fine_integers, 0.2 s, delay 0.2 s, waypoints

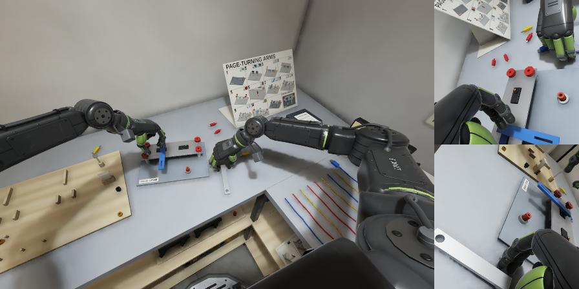R 473 -218 15, 6 -2 -100, 29 96 0, 31, tips 15 24 125, 23 69 125, 7 70 126, -10 40 66, -21 39 59. L 568 7 126, 0 1 -100, -45 89 1, 31, tips 15 -24 124, 23 -70 125, 6 -70 125, -10 -40 66, -21 -39 59. Base. Head -23 46. Camera 98 -33 573, 64 -27 -72, -39 -92 0
47270,-21832,1517,4441,30485,-159,3073,1526,2382,12466,2344,6919,12503,655,6991,12559,-988,4002,6581,-2144,3942,5912,56836,679,12554,-7340,30526,137,3063,1463,-2404,12421,2349,-6977,12528,627,-6958,12544,-1010,-3977,6581,-2101,-3929,5907,0,0,0,-4004,7979

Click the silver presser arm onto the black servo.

47273,-21812,1506,4344,30528,-127,244,1541,3409,12472,2349,5892,12599,654,5819,12565,-991,3993,6579,-2053,3869,5881,56918,600,12554,-7391,30524,139,3098,1466,-2371,12427,2344,-6973,12511,624,-6978,12551,-1020,-3982,6657,-2193,-3863,5969,-4,21,1,-4000,7978
